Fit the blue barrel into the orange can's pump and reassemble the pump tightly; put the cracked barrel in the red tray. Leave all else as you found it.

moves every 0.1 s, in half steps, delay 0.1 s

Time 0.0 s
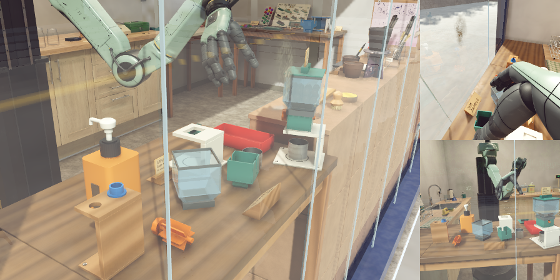C522 R522553498549584476449505414115t519487648i527625649m505626650r484626645e446565553

hold
R500494500
R500482500e500482500
R500464500e500464500
R500452500e503454499
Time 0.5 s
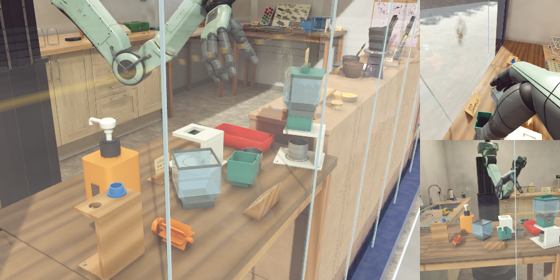C522 R522550497549584476449505414115t519487648i527625649m505626650r484626645e446564553

R497450501e504454500
R500454500e503456499
R500460500e500458500
R500466500e497462501
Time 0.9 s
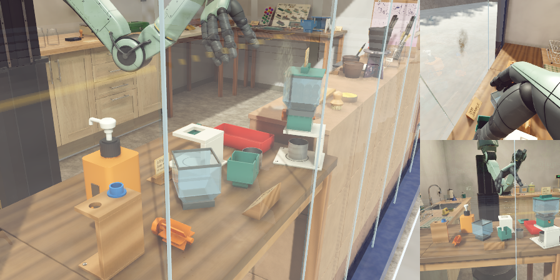C522 R522540498549584476449505414115t519487648i527625649m505626650r484626645e447554553

R500478500e493470500
hold
hold
R500500500
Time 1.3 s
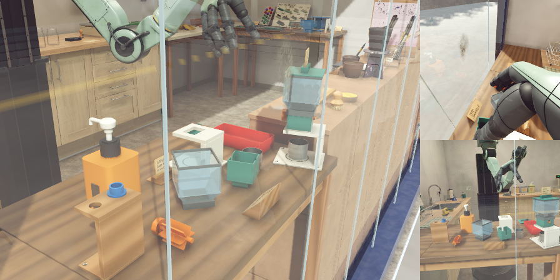C522 R522536498549584476449505414115t519487648i527625649m505626650r484626645e446548553

hold
hold
R484506492501500503500t500503501i500497501m500497500r500497500
R468514483499498506500t500506501i500494501m500493500r500493500
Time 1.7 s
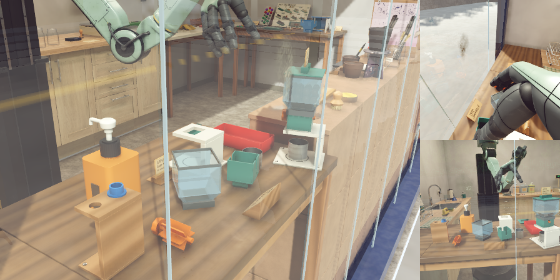C522 R522536497549584476449505414115t519487648i527625649m505626650r484626645e446548553

R449522471498496511500t500509501i500491501m500490500r500491500
R434528462496494514500t500510500i500490500m500489500r500490500
R425532459497494517500t500511500i500490500m500490500r500490500
R422530459497494517500t500511500i500490500m500490500r500489500
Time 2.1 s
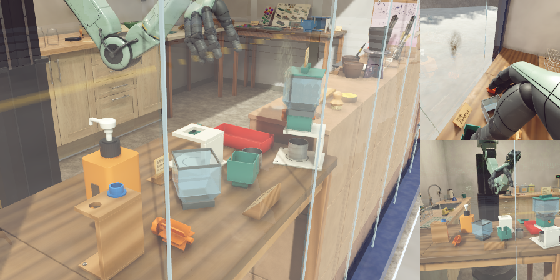C522 R512541492543587476452500413100t520497649i527615650m505616650r484617645e439552551

R421528456496494518500t500511500i500490500m500489500r500489500
R419526455497494520500t500510500i500490500m500489500r500490500
R419520455499494521500t500512500i500496500m500497500r500496500
R418514454500494523500t500499500i500501500m500499500
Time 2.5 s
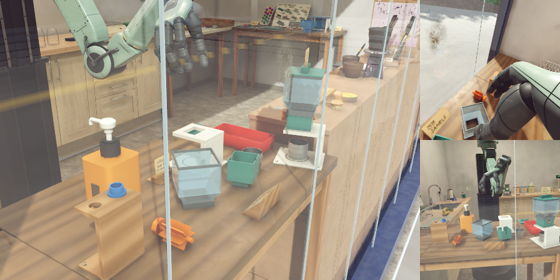C522 R491548481531592476457491410070t520511649i527601650m505601650r484602645e427558548

R418510454501494524500t500499500i500500499m500498500r500498500
R419510453501494524500t500508499i500494499
R419516453505492522500t502528496i500484499m500492499
R420524454510492518500t500499500i500499500m500499500
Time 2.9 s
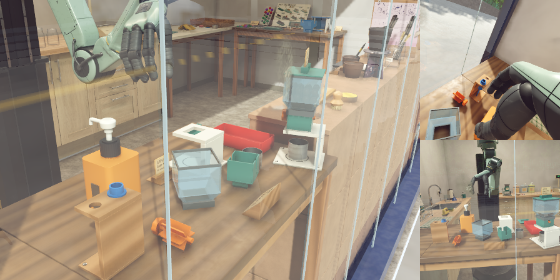C522 R473551471515597479465486408062t520517648i527598650m505599650r484600645e420561545

R420532454514492516500t500491500m500501500
R422536455518492513500t499484501
R432534461516494512500
R447532468514494511500
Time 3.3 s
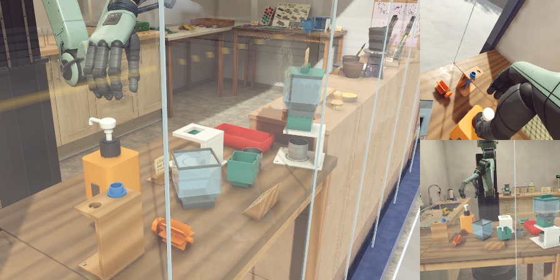C522 R455558461506599492472494404064t520515648i527598650m505598650r484599645e412562540

R468530480511496509500
R483526490509500505500
R495514497
R500504500
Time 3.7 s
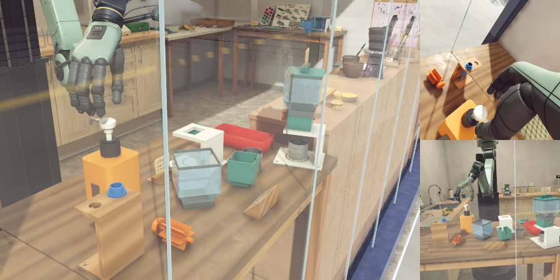C522 R448564458501600500474500403065t520514648i527598650m505598650r484599645e409563537

R500500500499500502500
hold
hold
R497520501t500503500i500498500m500498500r500498500
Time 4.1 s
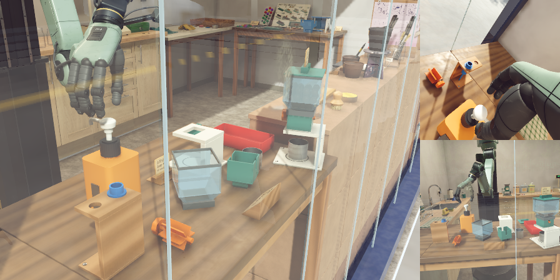C522 R448564458500600500474500403065t520514648i527598650m505598650r484599645e409563537

R496540500500504500500t500505500i500495500m500495500r500495500
R497552501500516500500t501513500i500493500m500497500
R500554500500528500500t500501500i500499500m500499500r500499500
R500556500500532500500t500503500i500498500m500498500r500499500
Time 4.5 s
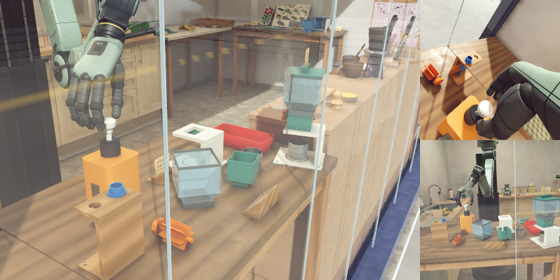C522 R447573458500600500466500406053t520522648i527593650m505595650r484595645e406564540

R501554498500534500500t499496500i500501500m500499500
R501548498500534500500
R501538498498530499500
R500528500500522500500
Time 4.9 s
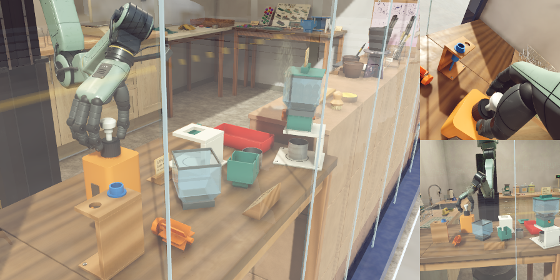C522 R448583457500600500446500416055t519519648i527593650m505594650r484595645e407564541

R500520500500516500500
R500510500
R500502500500502500500
hold
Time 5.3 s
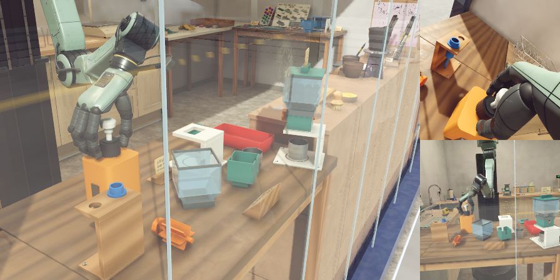C522 R448588457500600500436500423056t519519648i527594650m505594650r484595645e408563541

hold
Rt500502500i500499500m500498500r500498500
Rt500505500i500495500m500495500r500495500
Rr500495500
Rt500504500i500496500m500495500r500495500
Rt500503500i500496500m500495500r500495500
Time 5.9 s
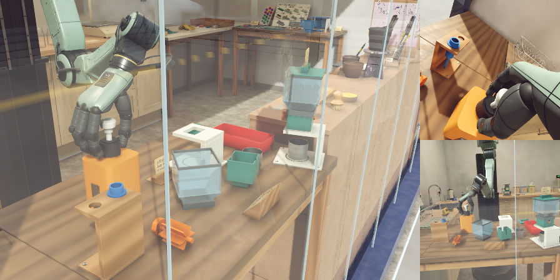C522 R448588457500600500436500423048t519522648i527590650m505590650r484591646e409563540

Rt500503500i500496500m500495500r500495500
Rt500503500i500496500m500495500r500495500
Rt500499500i500496500m500495500r500495500
Ri500496500m500495500r500495500
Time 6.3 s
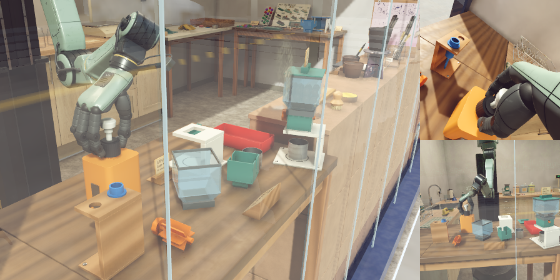C522 R448588457500600500436500423040t519525649i527585650m505583650r484584646e409563540

Ri500496500m499500500r500495500
Rt500501500i500501500m500499500r500496500
Rt501518497i500492498m500495498
Rt503532492i500484496m501491497
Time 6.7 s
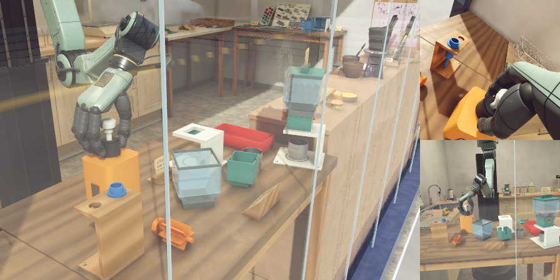C522 R448588457500600500436500423039t519523649i527583650m505582650r484578646e409563540

Rt502529493i500485496
R500500500t503531491i499483495m501490497
R500500500500498500500t503533490i499481494m500489496
R500500500500494500500t503537487i499478493m500488495
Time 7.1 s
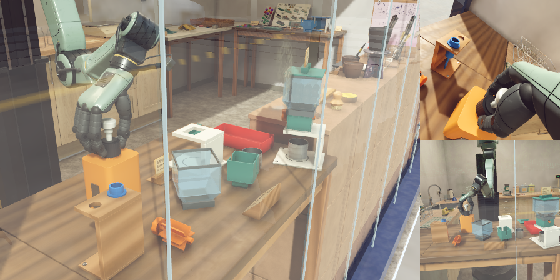C522 R448588457500600500436500423035t520528648i527582650m505581650r484578645e409563541

R500500500500488500500t503539486i499477492m501487495
R498500499500480500500t504543483i499475491m501486494
R498500499500474500500i499474491m501486495
R500500500500468500500t501542483
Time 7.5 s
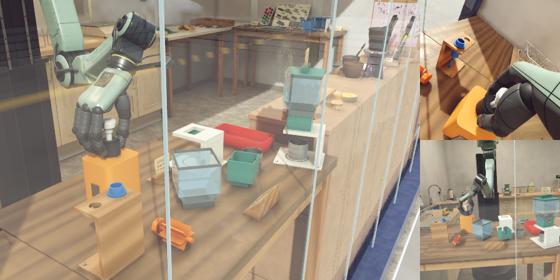C522 R448588458500600500445500417034t523528648i527582650m505580649r484578645e407564542

R501500498500462500500t499542484
R501500498500456500500
R501500498500448500500
R500502500500438500500t497542484
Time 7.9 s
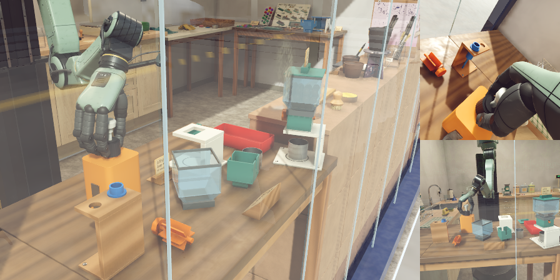C522 R448588458500600500471500404033t524529648i526583650m504580649r484578645e402566546

R500502500498432499500
R500502500499430497500t497537486i500476492m502488495
R497502501501430498500t500541484i500473491m502486495
R497502501500430500500m502485494
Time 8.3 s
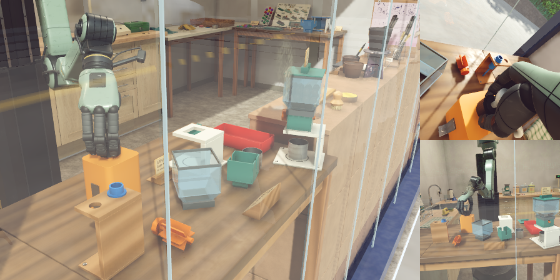C522 R448588458500600500522500402034t519529648i527582650m505581650r484578645e395568550

R497502501500430500500
R497502501500430500500i499474491
R496502500502430501500
R496502500503428499500
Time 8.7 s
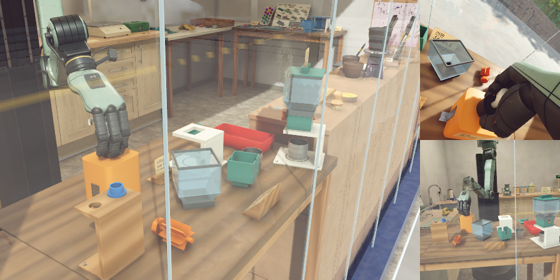C522 R448588458500600499569499427034t517529648i528582650m505582650r484578645e392568549

R496502500503426499500
R496502500502420501500t505540485
R497502498502416501500
R497502498502418501500
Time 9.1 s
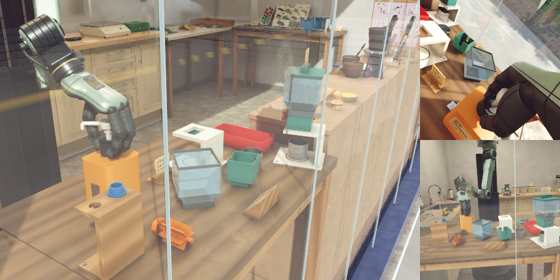C522 R448588458500600499595499470034t517530648i529582650m506582650r484578645e393565538

R496500500502426501500
R497500501503444502500
R498502499503472502500t506540485
hold
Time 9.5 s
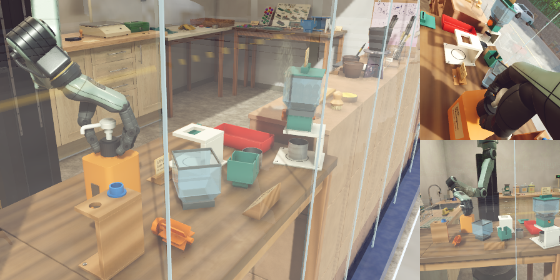C522 R448588458501600500597499525034t518529648i529582650m506582650r484578645e396560524

R497500501
hold
Rt503524494i499485496m500491497
Rt500502500i500499500m500499500
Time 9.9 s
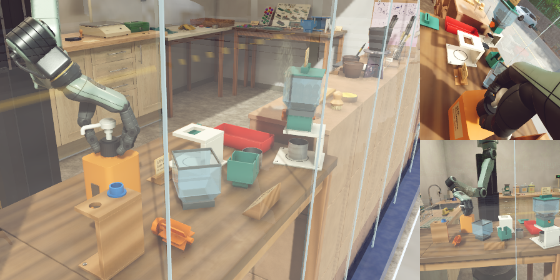C522 R448588458501600500597499526034t518529648i529582650m506582650r484578645e396559523

Rt500499500i500501500m500501500r500501500
R497502501499502502500
Rt500500499i500500499r500502500
Rt500499500i500500499m500500499r500502500
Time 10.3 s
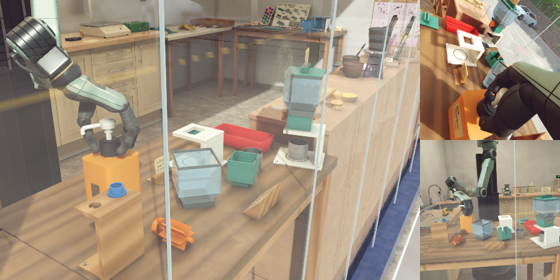C522 R447588458501600499597500525038t518527648i529585650m505585650r484578646e396559523

R500500500502514501500t500496500i500503500m500504500r500505500
R502500501502538501500t501492500i499508500m500508499r500511500
R503498502500560500500t502494500i498510500m500508500r500511500
R502498504500576500500i499505500m500503500
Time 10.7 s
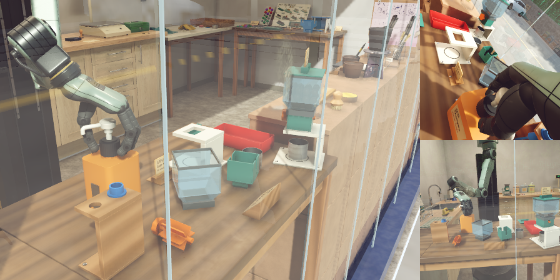C522 R448588458500600500600500506049t518522648i528590650m505590649r484587646e395561526

R502498504500584500500t501500501i499500501
R502500501498580499500i500497500
R503500499497576501500
R501500498499574502500
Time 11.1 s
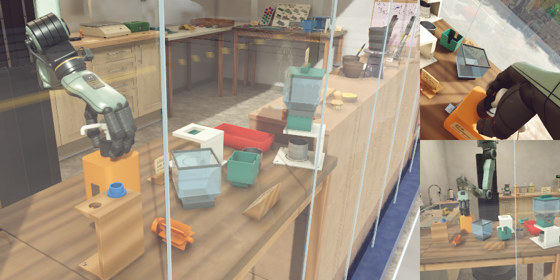C522 R448587458500600501585500448052t519521649i527592650m505592650r484591646e393566541

R501500498500572500500
R503500499498570499500
R502500501497570501500
R502500501499572502500
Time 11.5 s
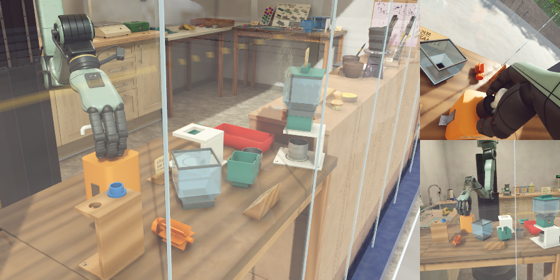C522 R448587458501600500546500411051t519521649i527591650m505592650r484592646e392568549

R501500498500570500500
R502500497500570500500
R501502498501574503500
R501500498501578503500
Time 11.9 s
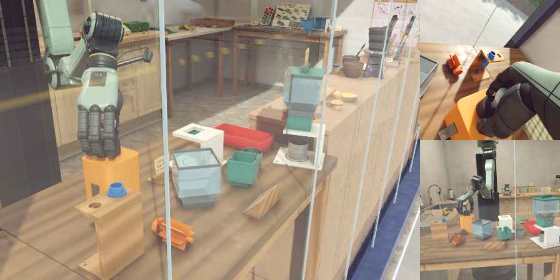C522 R448587458501600500493500400051t519521649i527591650m505592650r484592646e396568550

R503500499500576500500
R502500501502570501500
R500500500502556501500
R500500500501528503500
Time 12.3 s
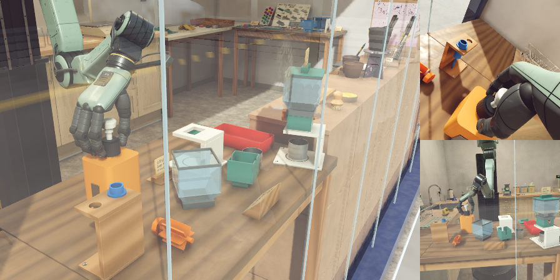C522 R448587458501600500442500419051t519521649i527591650m505592650r484592646e406565543

R500500500
R500500500502500501500
R500498500
Rt500503500i500498500m500497500r500497500
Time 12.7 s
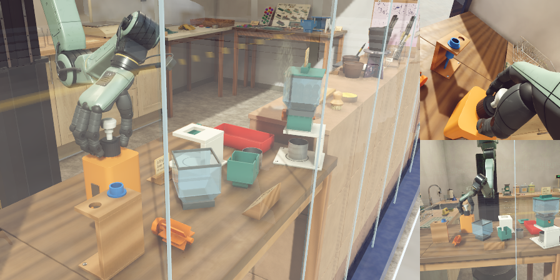C522 R448587458500600500436500423051t519521649i527591650m505592650r484592646e409563540

Rt500505500i500496500m500495500r500495500
Rt500505500m500495500r500495500
Rt500505500i500496500m500495500r500495500
Rt500504500i500496501m500495500r500495500
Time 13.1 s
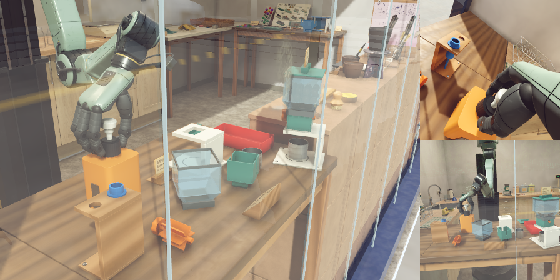C522 R448587457500600500436500423043t519525649i527588649m505587650r484587646e409563540

Rt500501500m500495500r500495500
Rt500499500i500496500m500499500r500495500
Rt500505499m500498499r500496500
Rt502526493i500487496m500493497
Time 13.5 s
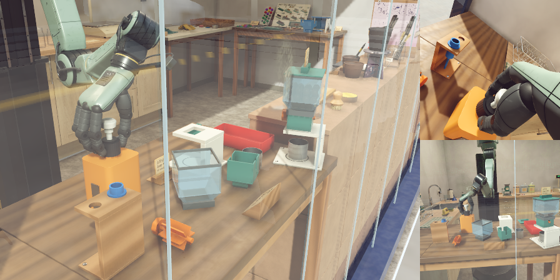C522 R448587457500600500436500423039t519526649i527584650m505584650r484581646e409563540

Rt504543484i499477493m500488496
Rt505549479i499473491m501486495
R498502499500498500500t504541485i499477493m501488496
R498502499500492500500t504537487i499478493r500499500
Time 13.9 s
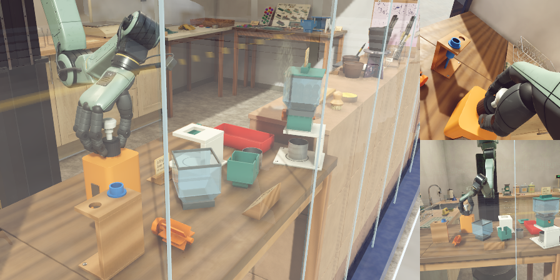C522 R448588458500600500436500423034t520530648i527583650m505583649r484579646e409563540

R498502499501484498500t504541484i499475492m501486496
R498502499501478498500t505546481i499473491m501485495
R498502499500472500500t505548479i500471490m501484495
R500502500500468500500
